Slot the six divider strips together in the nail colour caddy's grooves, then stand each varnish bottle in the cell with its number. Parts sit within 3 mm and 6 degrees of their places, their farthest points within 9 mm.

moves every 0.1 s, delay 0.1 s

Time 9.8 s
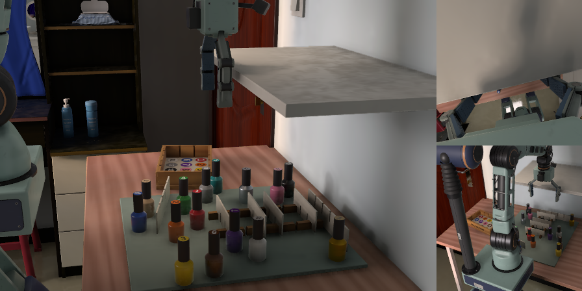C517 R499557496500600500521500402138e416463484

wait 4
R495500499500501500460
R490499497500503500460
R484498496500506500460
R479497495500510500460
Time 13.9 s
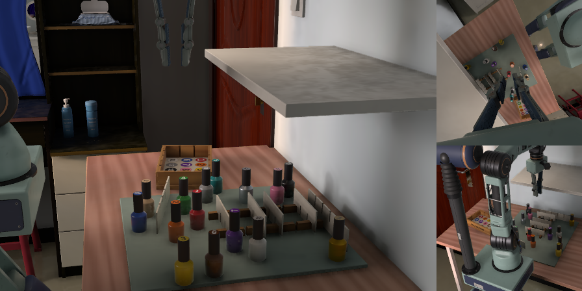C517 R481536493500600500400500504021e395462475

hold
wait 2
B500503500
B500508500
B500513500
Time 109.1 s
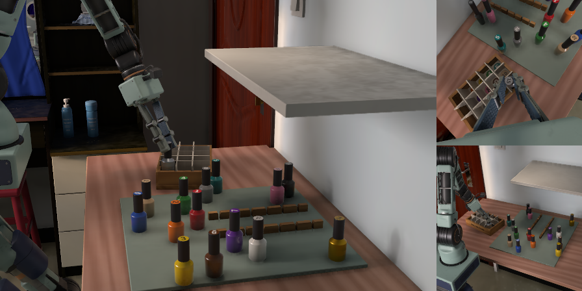C517 R467608584542588477452500412020e403475563

R500508500
R500505500500499500510
R500502500500499500507
hold
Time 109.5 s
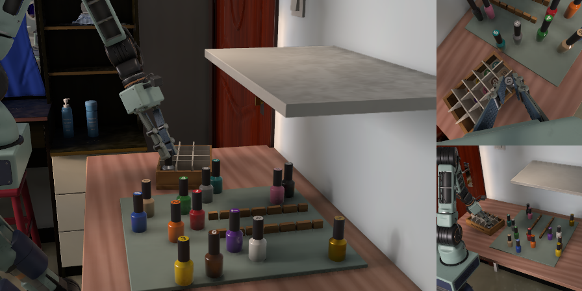C517 R467611584542588477453500412026e404476565

hold
hold
hold
R500492500
R500485500
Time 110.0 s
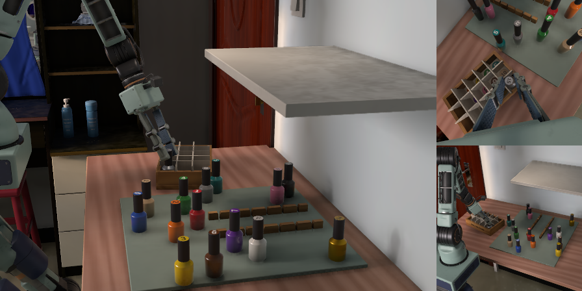C517 R467609583542588477452500412027e403476564

R500480499501501500500
R501480495501501502508
R502483484502502505500
R504489472504503508500
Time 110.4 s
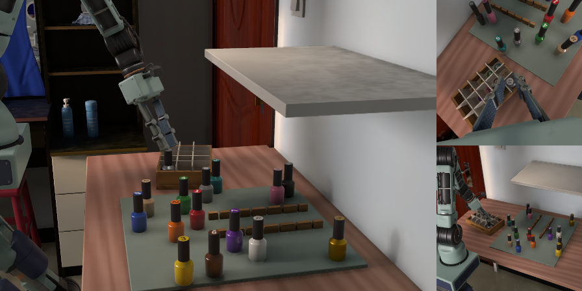C517 R467601580539589478451500413035e397472558

R504497462506504510500
R502503456507505512500
R498505452507504512500
R495504451507503511500
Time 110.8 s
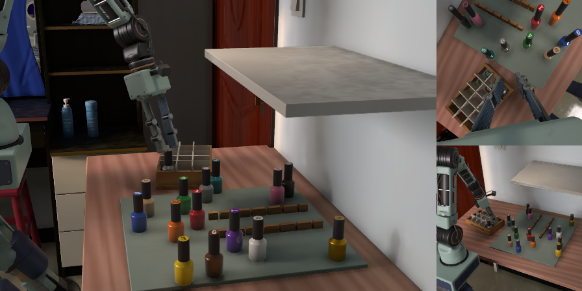C517 R467602562522596485445500416035e396471549

R490501450507503511500
R487499450507502511500
R486499453506502510500
R487501458505502508500
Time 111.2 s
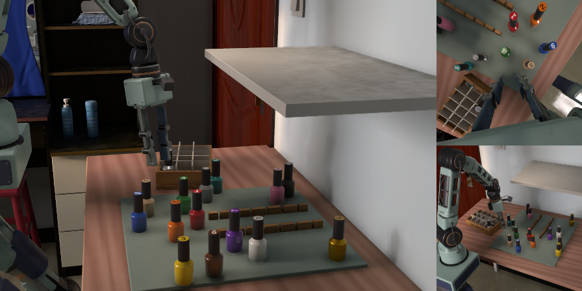C517 R462602541506600496442500419035e395471540

R491505471503501506500
R495507483502500503500
R498505494
R499502498499500501500
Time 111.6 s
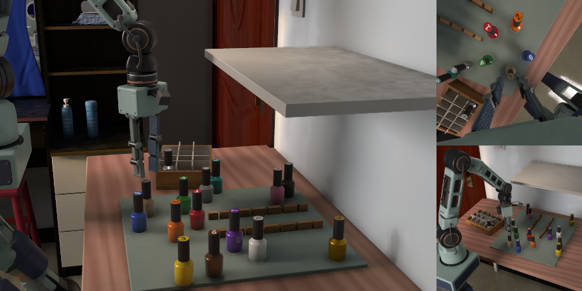C517 R459604532500600500441500419035e397472536

hold
hold
R500505500
R500512501
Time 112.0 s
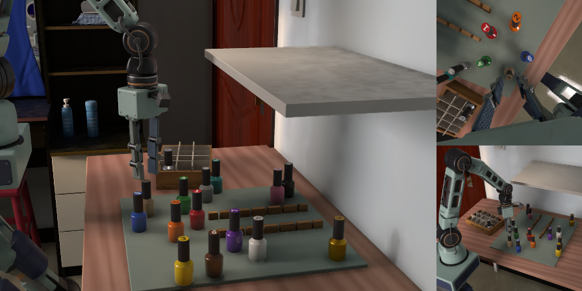C517 R459604532500600499441499419035e398472536

R500516501
R500516500
R500512500
R500508500
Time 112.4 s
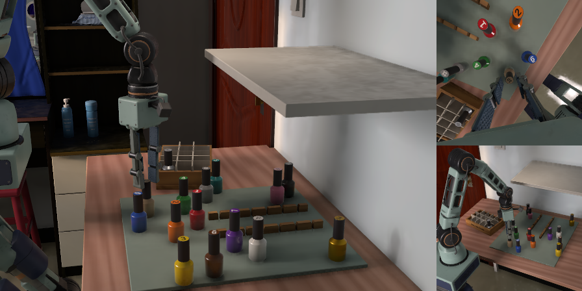C517 R459611532499600499441499419035e403474535

hold
hold
R500500500500500500480
hold
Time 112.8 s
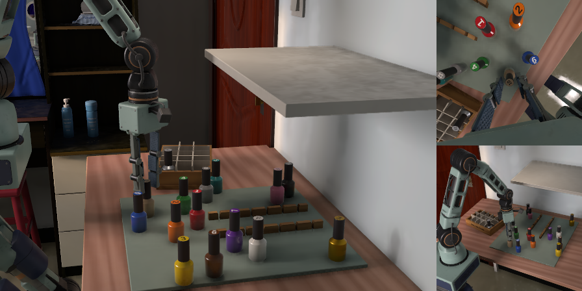C517 R459612532499600499441499419035e404475535

hold
hold
R500500500500500500491
hold
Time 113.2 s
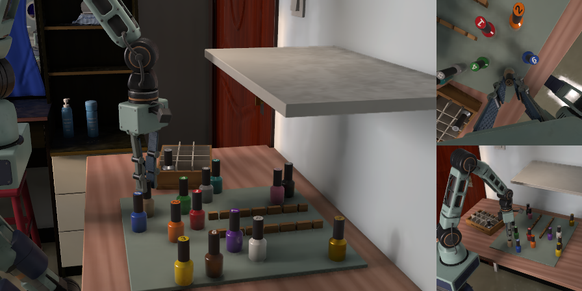C517 R459612532499600499441499419020e404475534

hold
R500493500
R500485501
R501481502
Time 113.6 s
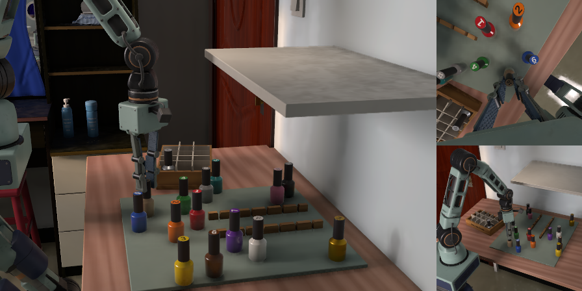C517 R459610532499600499441499419020e402474535

R502481506500499500500
R507482518501496500500
R512483531500493500500
R515485541500491500500
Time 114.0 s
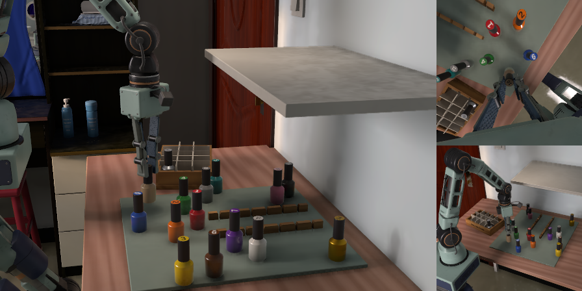C517 R461602538500600500444499417020e398472538

R517487546500490500500
R518489548500489500500
R518490548501488500500e514505505
R517490548501489500500
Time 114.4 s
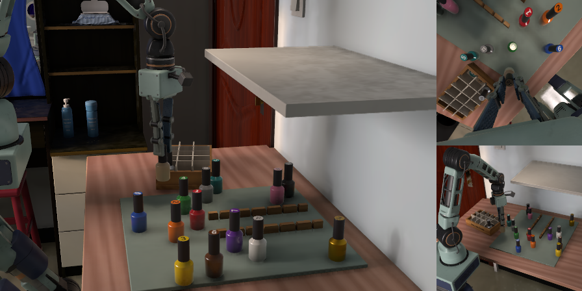C517 R470596560499600498461498408020e403474542

R517491547501490499500
R516495546501490499500
R513499541500492500500
R508503527500495500500
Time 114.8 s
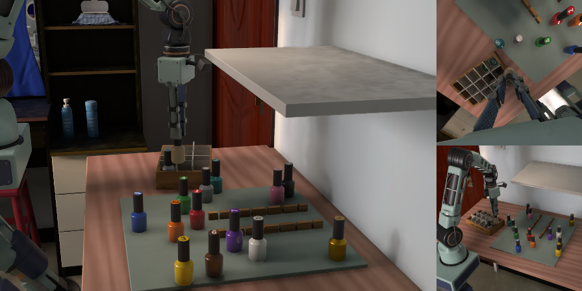C517 R477594579500600498474498404020e411477547

R504506515501497499500
R501505504
hold
R500500500
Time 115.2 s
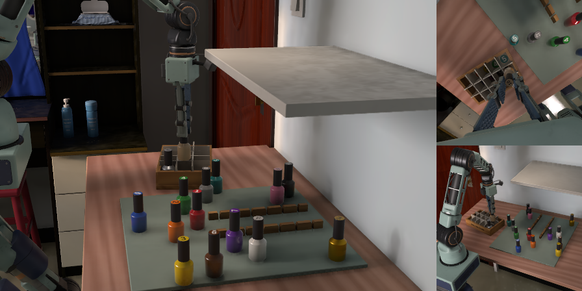C517 R478596583501600499476499403020e413479548

hold
R500501500
R501504499
R501508499
R500514499
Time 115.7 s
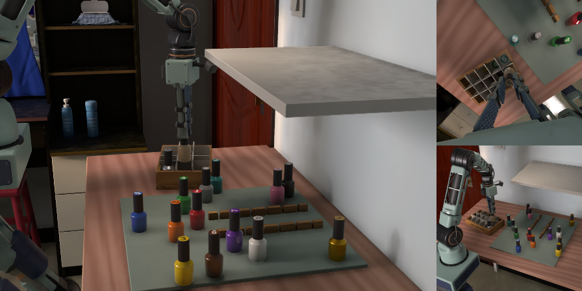C517 R478597583500600499476499403020e414479548

R500520500
R500522500
R500520500
R500516500
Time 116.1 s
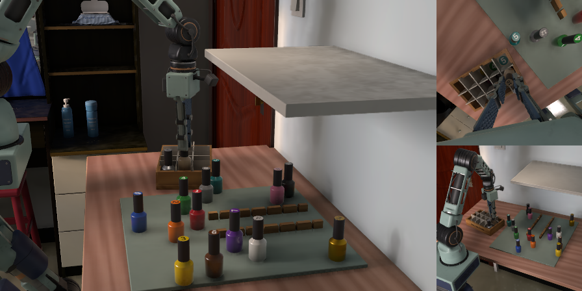C517 R478606583500600499476499403020e419482549

R500512500
R500507500
R500504500500499500510
R500502500500499500507
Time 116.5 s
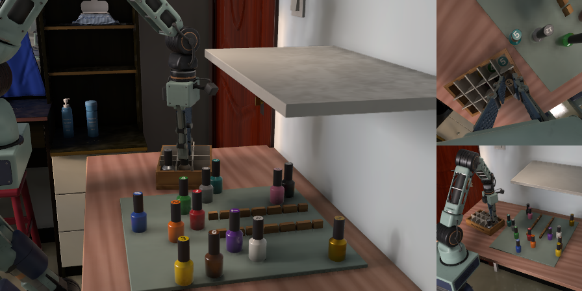C517 R478610583500600499477499403027e421483550

hold
hold
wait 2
R500492500
R500484500
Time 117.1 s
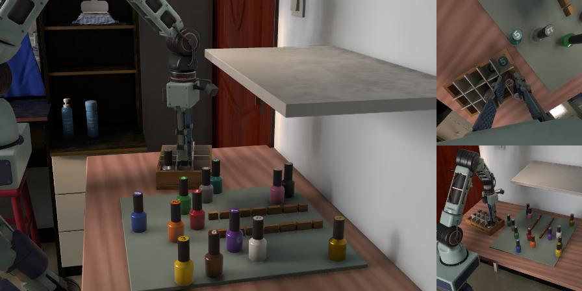C517 R478608583501600499477499403027e420483549

R499480497
R497481491500501500508
R493484477e484490487
R489488464
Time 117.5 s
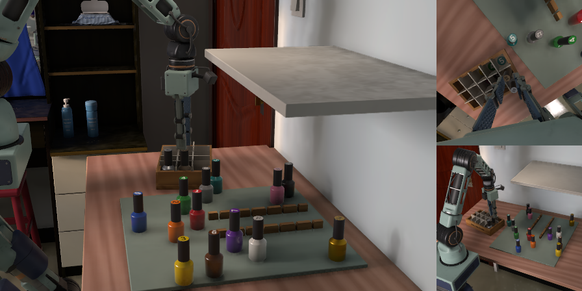C517 R477601578501600499476499403034e414479546

R486492453500501500500
R485496449
R484498447499502501500
R484500446
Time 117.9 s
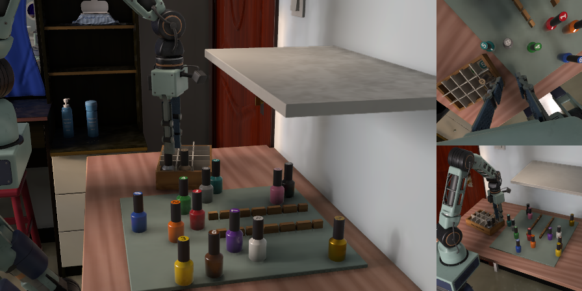C517 R470599557501600499474499403035e404474540

R485501448500501500500
R485502447500501500500
R485502448500501501500
R485503447499502501500
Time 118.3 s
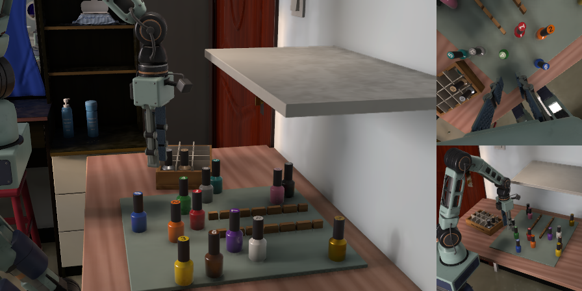C517 R463600534500600500473500404035e397472535

R486504450
R487506455
R491509469
R495509484
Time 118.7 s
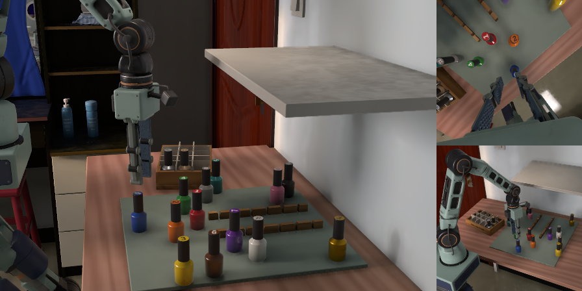C517 R458602516500600500472500404035e396472530

R498506493
hold
hold
hold
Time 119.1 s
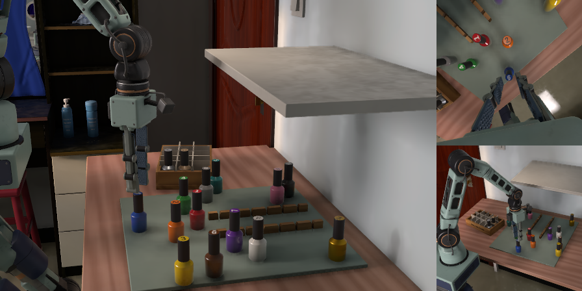C517 R457604514500600499472499404035e397473530

hold
hold
R500506501500501500500
R500512501
R500516501
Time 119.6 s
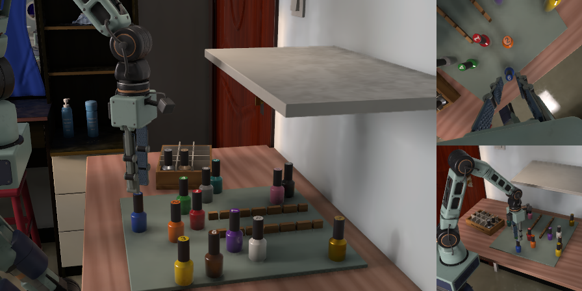C517 R457606514500600499471499404035e398473529

R500516500
R499513500
R500507500
R500503500
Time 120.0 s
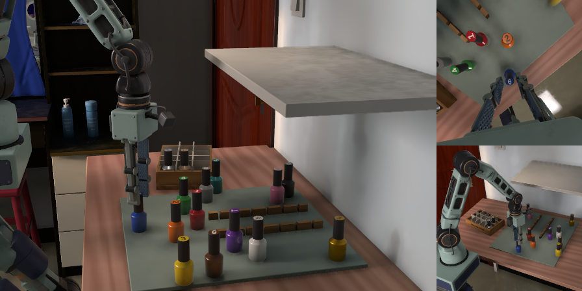C517 R457611514500600499471499404035e402475527

R500501500
hold
R500500500500500500480
hold
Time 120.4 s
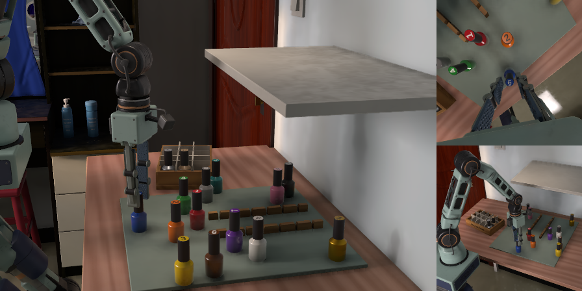C517 R457612514500600499471499404035e402475527

hold
hold
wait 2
R500500500500500500492
hold
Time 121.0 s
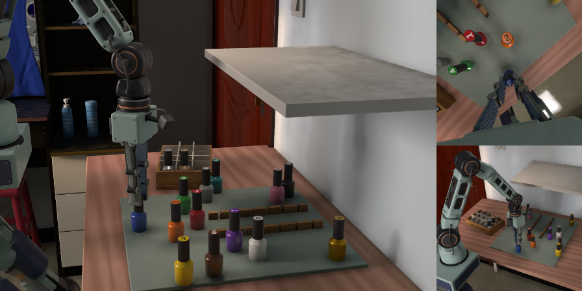C517 R457612514500600499471499404020e402475527

hold
hold
hold
R500492500
R500485501
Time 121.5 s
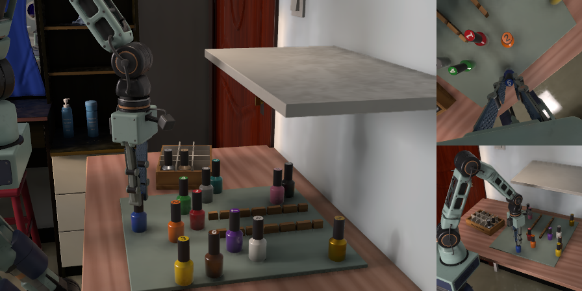C517 R457611514500600499471499404020e401475527

R501481503
R502482507500499501500
R506484520501498502500
R511485534501497503500
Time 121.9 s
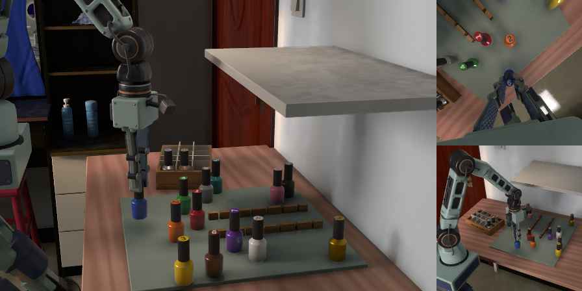C517 R459603518499600500472499404020e397473531

R513486544501497503500e503500508
R513485549501497503500e504500508
R512483550501496503500
R513482550501496502500
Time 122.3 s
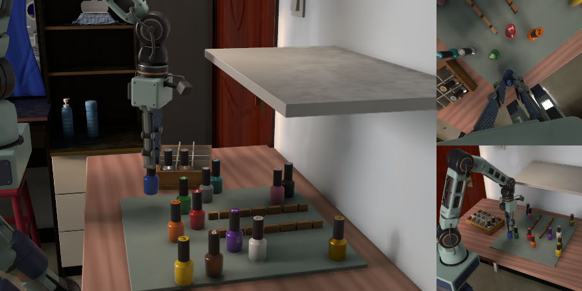C517 R464596538494600500477498403020e399473535

R512482550501496502500
R511483549501496502500
R511484550501496501500
R510486549501496500500
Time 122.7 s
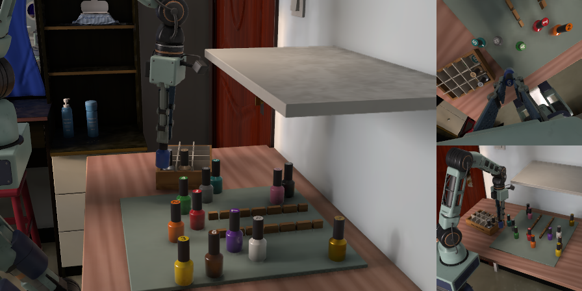C517 R469589560491600500483498401020e403474540

R508489551501496500500
R507493552501495499500
R507498551500495498500
R506501553500495498500
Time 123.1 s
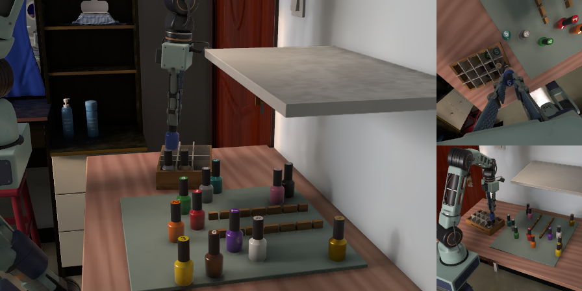C517 R473586582493600499490498401020e409476546

R505505553500495497500e519510515
R505507553501496497500
R504508552501496497500
R504510552501496497500
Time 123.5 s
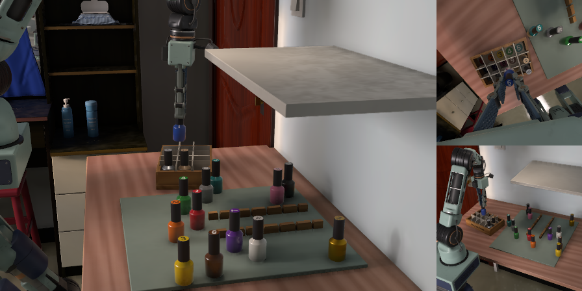C517 R475588605496600498497498400020e418482555

R505512549501496497500
R505513546501496498500
R503513532
R501511517501499498500
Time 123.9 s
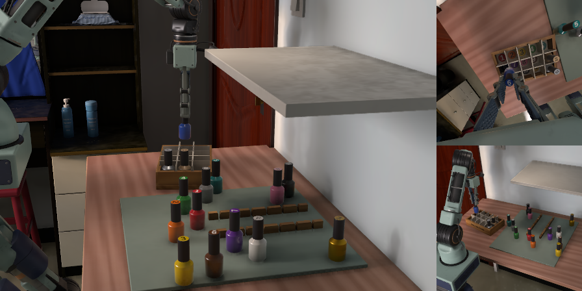C517 R477595625499600498502498400020e425489565

R501506506
R500501501
hold
hold
R500504500
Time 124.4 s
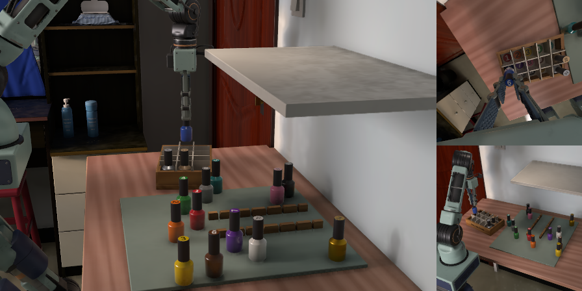C517 R477596626501600499502499400020e425489566

R500509500
R500516499
R500520499
R500522500
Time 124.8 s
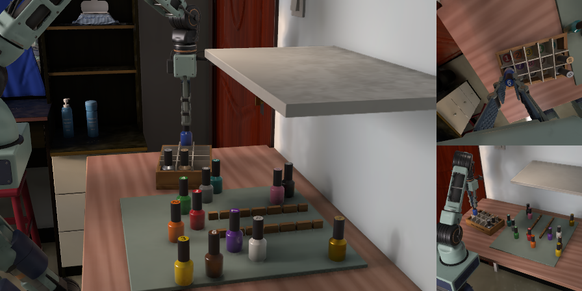C517 R478602626501600499502499400020e427491567

R500520500
R500516500
R500511500e506506500
R500508500
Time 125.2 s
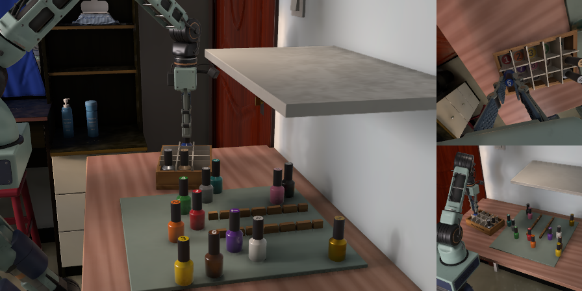C517 R478609626501600499502499400020e430494568

R500505500500500500510
R500502500500500500507
hold
R500500500
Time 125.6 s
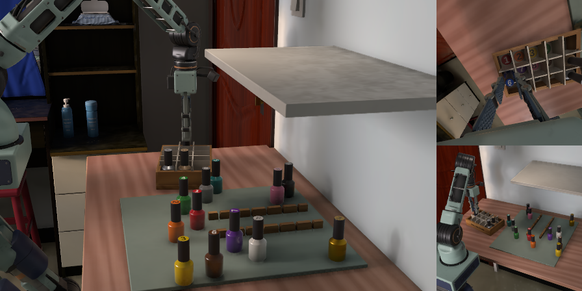C517 R478611626501600499502499400027e430495568

hold
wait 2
R500493500
R500486500
R500481498
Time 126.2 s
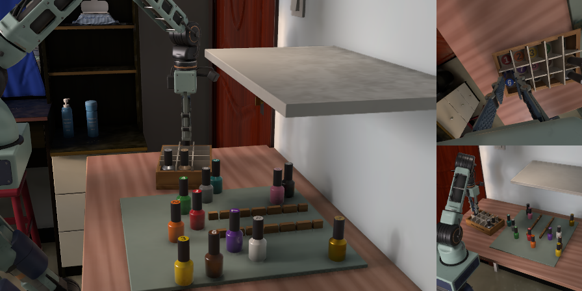C517 R478608626501600499502499400027e429494568

R500480493500500500508
R500483480
R499487467
R499492457
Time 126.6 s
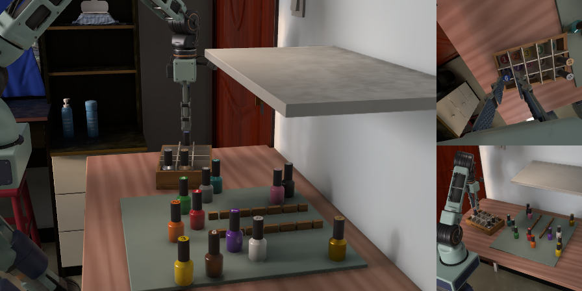C517 R477601620501600499502499400035e425488562

R499495451
R499498449
R499499448499500500500
R499499448499500499500
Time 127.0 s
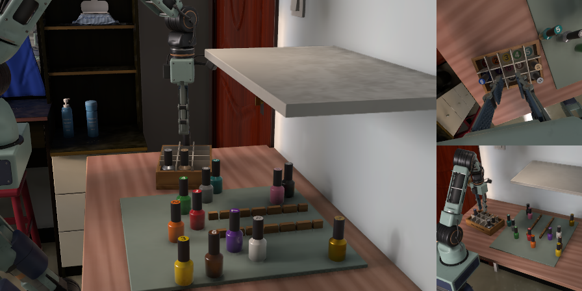C517 R477599599501600500502500400035e418481551

R499499448e486490477
R500500448
R501500449
R500500448
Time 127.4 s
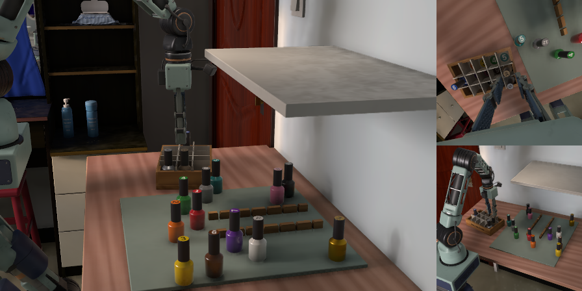C517 R476599576502600499502499400035e412478542

R500500449
R501501449
R501502447
R501501448
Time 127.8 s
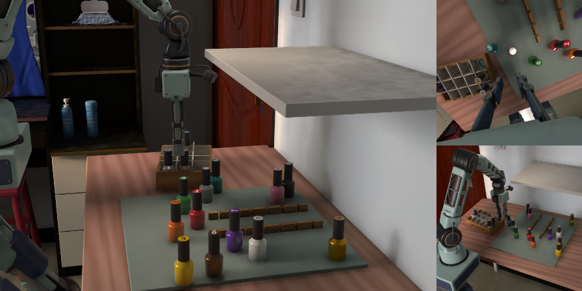C517 R476599551501600499502499400035e408476535

R502501448
R502501449500501501500
R502502448
R502503449e501506479
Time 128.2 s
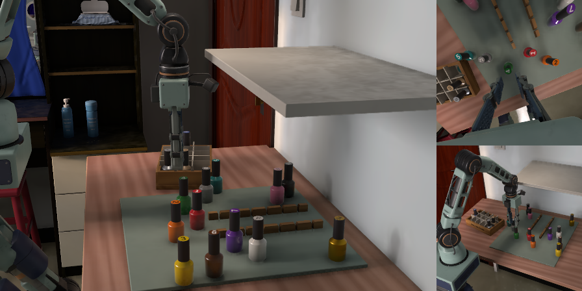C517 R477600531500600500502500400035e407477527

R503503449499500500500
R503504451
R502506456
R502507469
